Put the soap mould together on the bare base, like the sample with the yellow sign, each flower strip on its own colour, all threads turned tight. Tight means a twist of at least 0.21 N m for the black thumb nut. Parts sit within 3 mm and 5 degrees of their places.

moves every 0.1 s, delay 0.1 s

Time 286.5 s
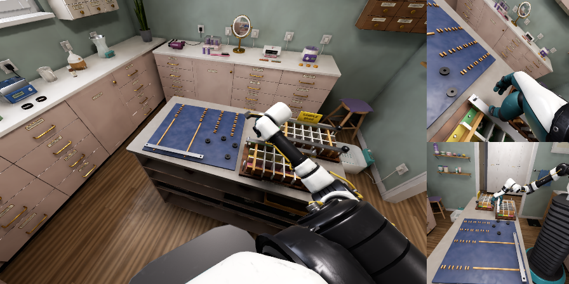C548 R553635389498600503509497600035t515522625i524572625m507572625r490540566l478539559e583609294 E474548

B500501580
B501501578
B501501574
B500501566
B500501557
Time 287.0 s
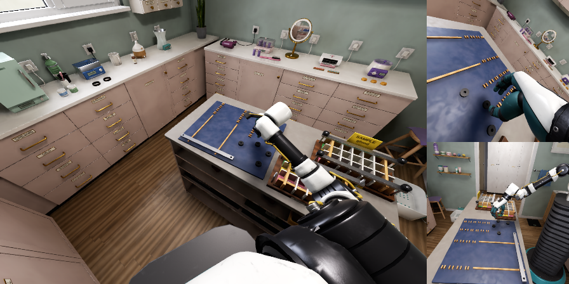C548 R553636388499600503509497600035t516522625i524572625m507572625r490540566l478539559e583609293 E474548

B500501545
B500500533
B500500519
Rt499500500
hold
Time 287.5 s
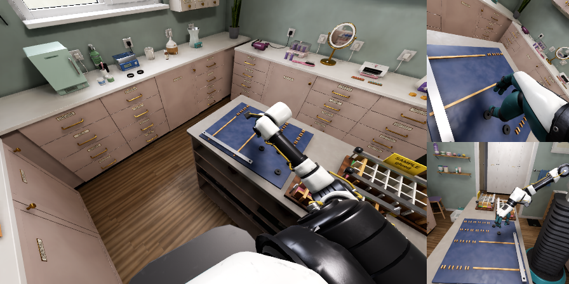C548 R553636389499600503509497600035t516522625i524572625m507572625r490540566l478539559e585609291 E474548

hold
hold
hold
R492500499500503500500t500499500i500501500m500501501
R484502499500507500500
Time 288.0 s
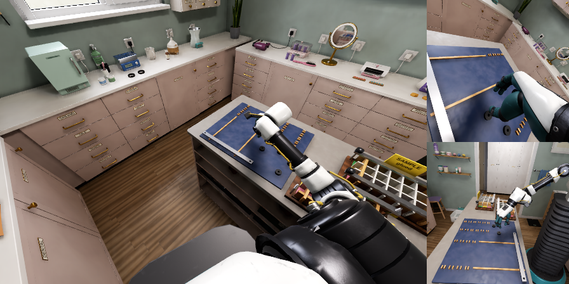C548 R553636389499600503510497600035t515522625i524572625m507572625r490540566l478539559e584610292 E474548

R473506499500512500500m500501500
R465508499500515499500
R455510499500519499500
R448511499500523499500
R444513499500525499500
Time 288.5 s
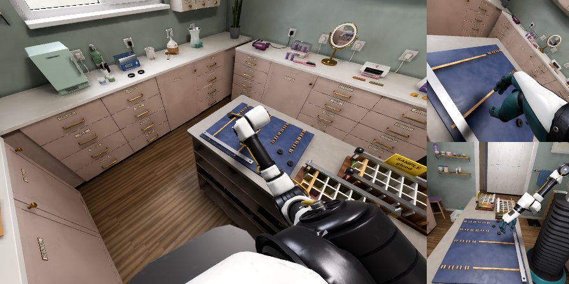C548 R536640388499600503535497594037t515521625i524573626m507573625r490540566l478539559e551624293 E474548

R445512498500524499500
R451511498500521499500
R460511498500517499500
R473516499500512499500
R485522499500507499500
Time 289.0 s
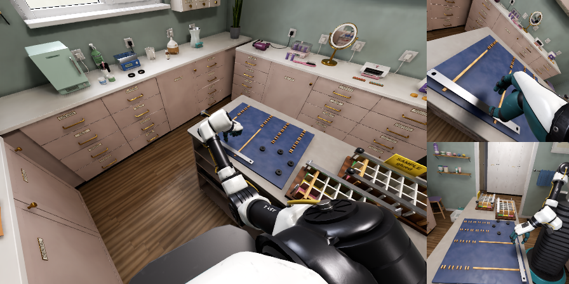C548 R516646388502600503563497578037t515521625i524573626m507573625r490540566l478539559e521624293 E474548

R494524499
R498522498
R499513498
hold
hold
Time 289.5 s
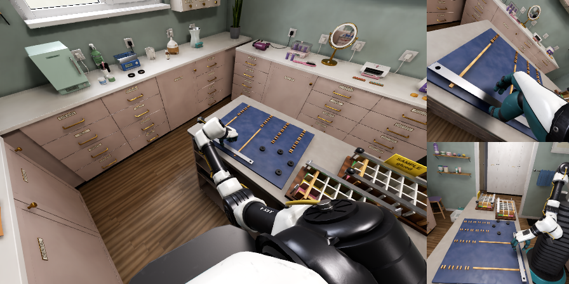C548 R514655388502600503565497576037t515521625i524573626m507573625r490540566l478539559e520624292 E474548

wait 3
R501505499499500501500
R501511499499499501500
R501515499
R500513499501500499500
R500508498
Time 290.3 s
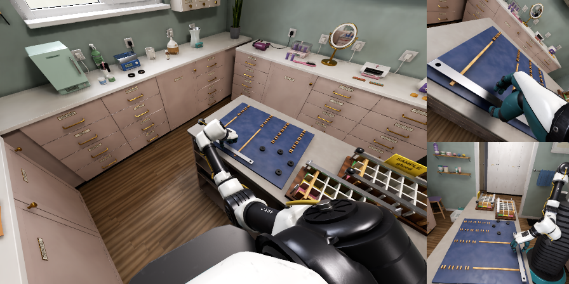C548 R514660388501600501564498577037t515521625i524573626m507573625r490540566l478539559e521625291 E474548

R499503498
hold
Rt500506500i500495500m500495500
hold
Rt500506500i500494500m500495500
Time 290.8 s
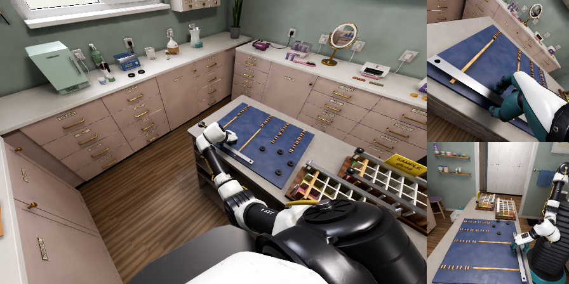C548 R514662388502600502565497576032t515524625i524570626m507570625r490540566l478539559e521625291 E474548

Rt500505500i500494500m500495500
Rt500505500i500494500m500495500
Rt500505500i500494500m500495500
Rt500501500i500499500m500498500
Rt501505498i499497499l501500500
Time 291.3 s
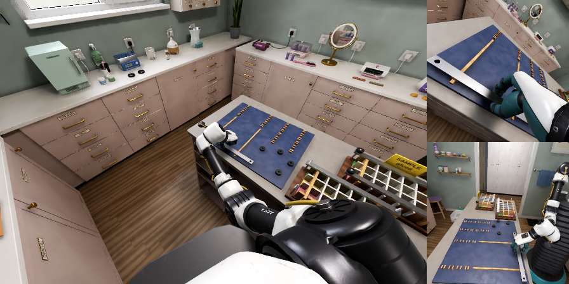C548 R514662388502600502565497576020t515530625i524564626m507564626r490540566l478539559e521625291 E474548

Rt501510497i499495498m499497498r500501498l501500498
Rt501514496i499493498m499495498r500500497
Ri499493498r500500497l501500497
Ri499492498m500494498r500500497
Rr500500497l501500498
Rr500500497l500500498
hold
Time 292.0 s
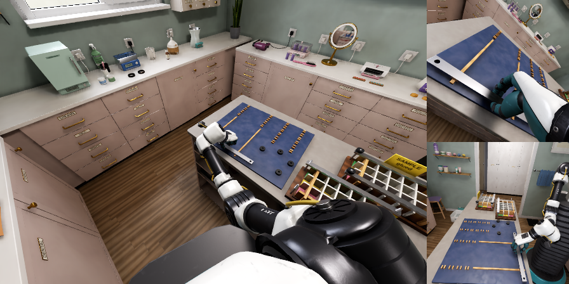C548 R514662388502600502565497576018t515531624i524563626m506564625r490540560l479540555e521625291 E474548

Rr500501497l500500498
hold
Rr500501498l500501498
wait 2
R499491498r499501499l500501499
R499483498
R499471499
